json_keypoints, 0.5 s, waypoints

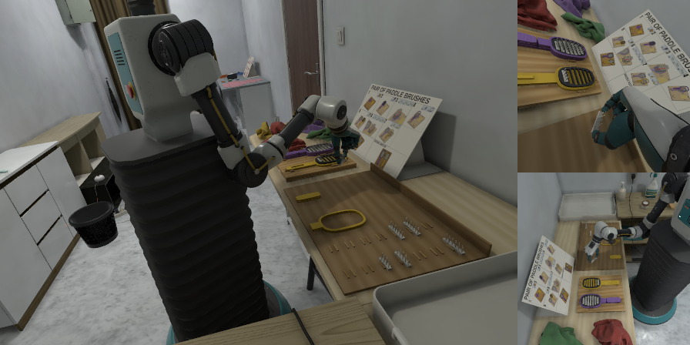R 475 -234 103, -1 -1 -100, 95 31 -1, 26, tips 15 19 124, 15 74 125, 6 45 62, -10 42 56, -22 42 51. Base. Camera -270 -858 525, 48 77 -42, 80 -58 -14
{"arm": {"points": [475.3, -232.7, 223.0, 452.6, -241.1, 103.2, 496.6, -226.9, 102.8], "thumb": [15.1, 18.5, 124.2], "index": [14.9, 74.2, 125.4], "middle": [6.4, 45.4, 62.4], "ring": [-9.9, 42.1, 56.1], "little": [-21.9, 42.0, 50.9]}, "base": [0.0, 0.0, 0.000]}

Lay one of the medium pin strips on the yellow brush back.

{"arm": {"points": [521.4, -108.3, 212.4, 513.7, -121.5, 92.4, 529.1, -94.8, 92.4], "thumb": [16.1, 33.0, 122.1], "index": [16.4, 60.2, 122.9], "middle": [6.4, 44.6, 62.9], "ring": [-10.4, 41.6, 56.7], "little": [-21.5, 42.0, 50.8]}, "base": [-0.1, -0.1, 0.000]}
